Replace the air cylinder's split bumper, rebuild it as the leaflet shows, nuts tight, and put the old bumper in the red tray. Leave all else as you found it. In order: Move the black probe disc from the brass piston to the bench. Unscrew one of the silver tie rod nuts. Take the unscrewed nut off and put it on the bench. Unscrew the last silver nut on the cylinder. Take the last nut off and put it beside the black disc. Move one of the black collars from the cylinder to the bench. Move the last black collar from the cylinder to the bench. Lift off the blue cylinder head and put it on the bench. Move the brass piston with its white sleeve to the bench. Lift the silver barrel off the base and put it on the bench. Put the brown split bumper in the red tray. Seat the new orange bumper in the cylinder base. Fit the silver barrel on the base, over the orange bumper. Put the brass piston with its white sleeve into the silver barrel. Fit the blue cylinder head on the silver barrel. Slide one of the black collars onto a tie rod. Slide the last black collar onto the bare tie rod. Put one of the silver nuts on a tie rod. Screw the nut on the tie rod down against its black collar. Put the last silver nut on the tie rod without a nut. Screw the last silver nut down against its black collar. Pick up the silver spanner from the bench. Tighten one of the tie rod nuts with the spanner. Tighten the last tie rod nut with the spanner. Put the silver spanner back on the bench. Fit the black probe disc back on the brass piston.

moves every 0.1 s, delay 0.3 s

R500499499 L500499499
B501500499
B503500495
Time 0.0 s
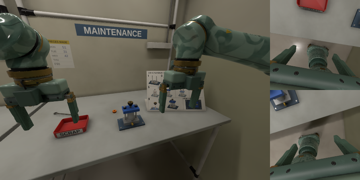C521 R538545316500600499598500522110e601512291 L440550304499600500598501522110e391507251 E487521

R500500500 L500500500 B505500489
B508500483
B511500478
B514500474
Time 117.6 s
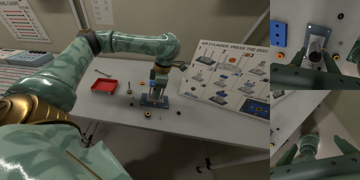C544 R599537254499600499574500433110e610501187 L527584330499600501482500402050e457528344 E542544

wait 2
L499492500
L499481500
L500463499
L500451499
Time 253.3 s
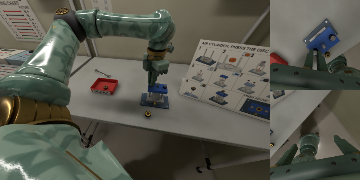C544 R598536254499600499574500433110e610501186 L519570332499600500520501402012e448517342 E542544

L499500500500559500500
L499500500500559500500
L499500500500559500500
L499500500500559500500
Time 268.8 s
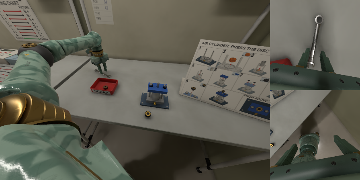C544 R598536254499600499574500433110e610501186 L441595397500600501560500580032e408537332 E542544

L499500499
L499502499
L499504500
L500505500
L500505500
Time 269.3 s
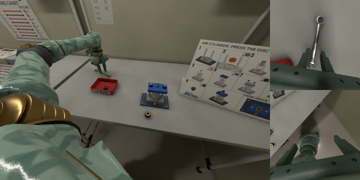C544 R598536254499600499574500433110e610501186 L440596397500600501560500580032e408537331 E542544

L500505499
L500505499
L500505500
L500504500
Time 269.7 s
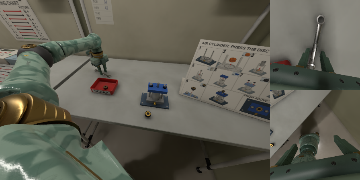C544 R598536254499600499574500433110e610501186 L440598397500600500560500580032e408538332 E542544

L500504499
L500499500
hold
hold
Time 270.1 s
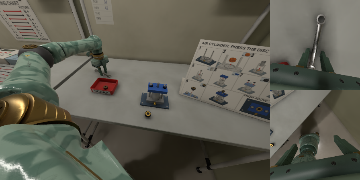C544 R598536254499600499574500433110e610501187 L440600397500600501560500580032e408538332 E542544

L499500498
hold
hold
L500499500
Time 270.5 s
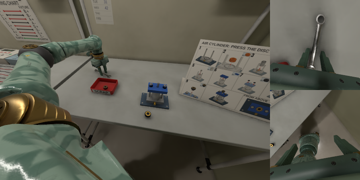C544 R598536254499600499574500433110e610501186 L440599397500600500560500580032e408538332 E542544

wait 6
L499499499
hold
L500499500
L500499500
hold
hold
L500499499500500500468
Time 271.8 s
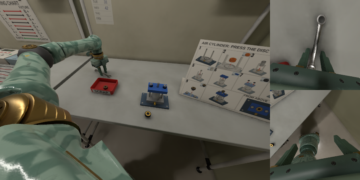C544 R598536254499600499574500433110e610501186 L440599397500600500560500580032e408538332 E542544

hold
hold
hold
hold
hold
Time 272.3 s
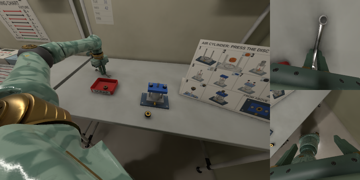C544 R598536254499600499574500433110e610501186 L440599397500600500560500580013e408538332 E542544

L501491499500501500500
L503483498500502500500
L512479494500507500500
L522479488500512500500
L534481482500518500500
L544482477500524500500
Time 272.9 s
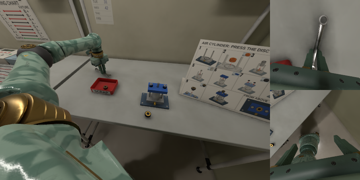C544 R598536254499600499574500433110e610501186 L441596396500600500561500579013e408538331 E542544

L551483473500528500500
L555483471500530500500
L556483471499531500500
L557482471499531500500e526484513
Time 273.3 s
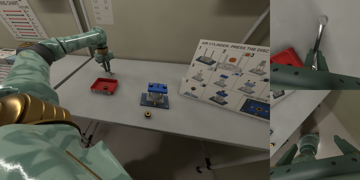C544 R598536254499600499574500433110e610501186 L457587388500600501582499557013e410535333 E542544

L557483470499530500500
L556482470500530500500
L556483470500531500500
L556483471500531499500
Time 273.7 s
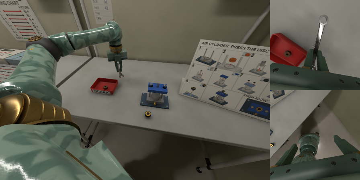C544 R598536254499600499574500433110e609501186 L481580376500600501599500515013e421529338 E542544

L556482471500531499500
L555482470500530500500
L555482470500530500500
L555483471500530500500
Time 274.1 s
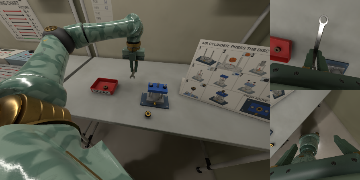C544 R598536254499600499574500433110e609501186 L505573363500600501595500470013e438524342 E542544

L556483471500530499500
L555483471500530499500
L551485473500528499500
L544490477500524499500
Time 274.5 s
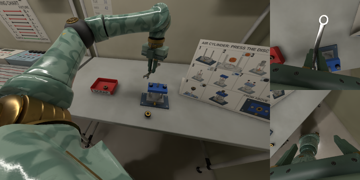C544 R598536254499600499574500433110e609501186 L528566351499600501573501432013e460519342 E542544

L535504482500519499500
L526518486501514499500
L515523493501508499500
L505520498
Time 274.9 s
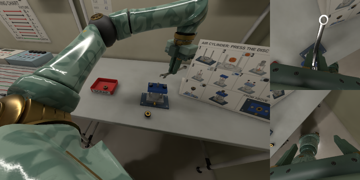C544 R598536254499600499574500433110e609501187 L549561340500600500541500409013e479519337 E542544

L500511500
L498504500500500500500
L499499500
hold
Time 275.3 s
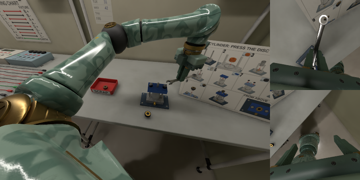C544 R598536254499600499574500433110e609501186 L554570337500600501532501405013e482524337 E542544

hold
L497499499500499500500
L496499499
L495499498500499500500
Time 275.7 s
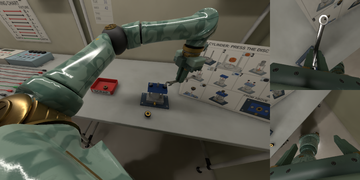C544 R598536254499600499574500433110e609501186 L554570337500600500531500405013e482524337 E542544

L494499497
L494499497
L495499496
L495499496
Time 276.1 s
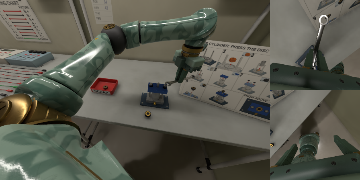C544 R598536254499600499574500433110e609501186 L553570336500600501533500405013e480524338 E542544

L495500496
L495500497
L496500497
hold
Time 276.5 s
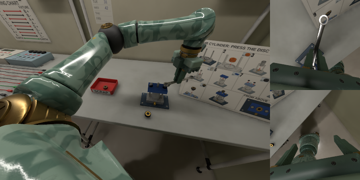C544 R598536254499600499574500433110e609501186 L551570335500600501533500405013e478524339 E542544

L499499499
hold
hold
L501499492500513500500
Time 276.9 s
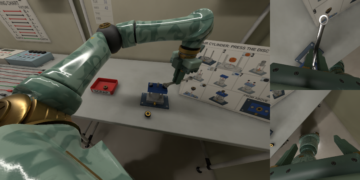C544 R598536254499600499574500433110e609501186 L550570334500600500533500405013e477524339 E542544

L502499485500527501500
L501499482500532501500
L499499481500533500500
L497499481500534500500
L495499481500534500500
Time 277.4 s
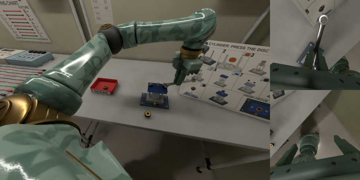C544 R598536254499600499574500433110e609501186 L550570331499600501509501400013e479525339 E542544

L492499482499534500500e500513502
L490499483499534501500
L488499484500534501500
L486500485500535501500
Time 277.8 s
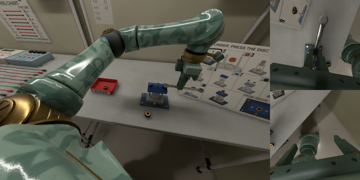C544 R598536254499600499574500433110e609501186 L550570323500600501462501407013e480529339 E542544

L484500486500535501500
L482499488499535501500
L481499490500535501500
L480500492500536501500
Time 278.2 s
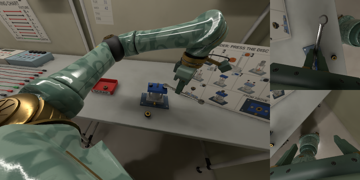C544 R598537254499600499574500433110e609501186 L546570317501600501424501435013e478533340 E542544

L479500494500536501500e488504504
L478500497500535501500e486499504
L480500499500531502500e486499504
L482500500500526502500e488498503
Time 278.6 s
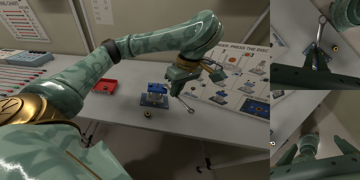C544 R598537254499600499574500433110e609501187 L539570314501600501403501478013e474537342 E542544

L483500502501524502500e488497503
L484500503501523502500e490499502
L488499502501516502500
hold
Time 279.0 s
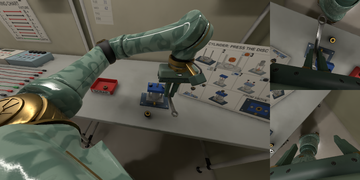C544 R598536254499600499574500433110e609501187 L533570313501600500401501515013e469536343 E542544

hold
hold
L494499502501505501500
L492499502501509501500e496497501
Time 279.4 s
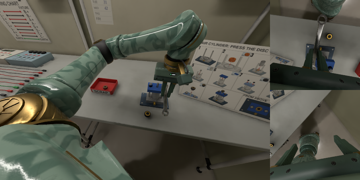C544 R598537254499600499574500433110e609501187 L531570313501600500404501529013e467537344 E542544

L490499503500513502500e493494501
L489499504500515502500
L489499504501515501500
L489500505501515501500
L489500505501515502500e494498501
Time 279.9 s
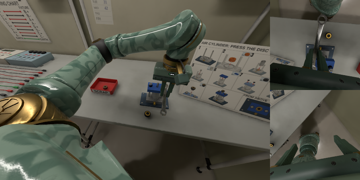C544 R598537254499600499574500433110e609501187 L530570314501600499407501537013e466536344 E542544

L489500505501515502500e492495501
L489500506501516501500e492496501
L489500506502516501500e493500501
L489499507502516502500
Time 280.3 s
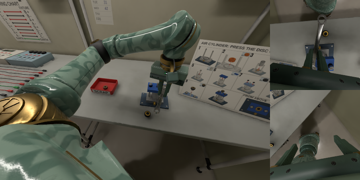C544 R598537254499600499574500433110e609501187 L528570315501600499413501550013e463536345 E542544

L489499507502516502500
L490499508502516501500e492497501
L490499508502516501500e491495501
L490499508502515502500
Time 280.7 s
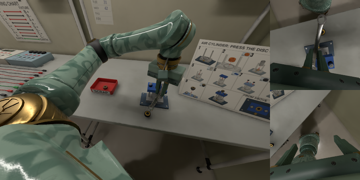C544 R598537254499600499574500433110e609501187 L526570316501600499422502563013e461537345 E542544

L490499509502515502500
L491500509502515501500e493496500
L492500508502512501500e494494500
hold
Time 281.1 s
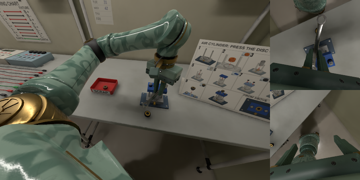C544 R598536254499600499574500433110e609501187 L524570317501600498432502574014e458536345 E542544

hold
hold
hold
L498499502502496502500
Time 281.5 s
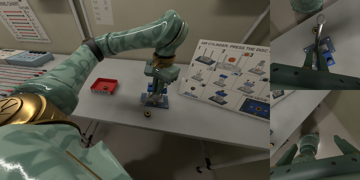C544 R598537254499600499574500433110e609501187 L523570318501600498438502579014e457535345 E542544

L501499498502487502500
L502499498501489501500
hold
hold
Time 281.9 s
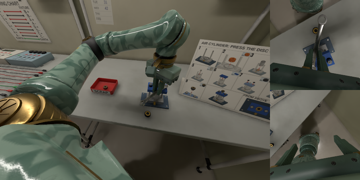C544 R598536254499600499574500433110e609501186 L524570317500600500432500573013e459533345 E542544

hold
L499499500
L498499498
L497499497
L497499496
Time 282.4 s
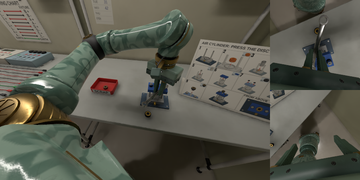C544 R598536254499600499574500433110e609501187 L524570317500600500429500571013e459533345 E542544

L497499495500499500500
L497500495
L497500495
L497499496
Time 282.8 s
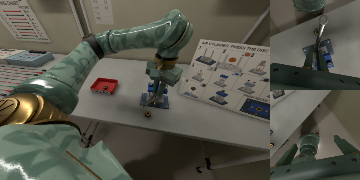C544 R598536254499600499574500433110e609501186 L523570315500600500429500570013e459532344 E542544

L497499497
hold
hold
hold
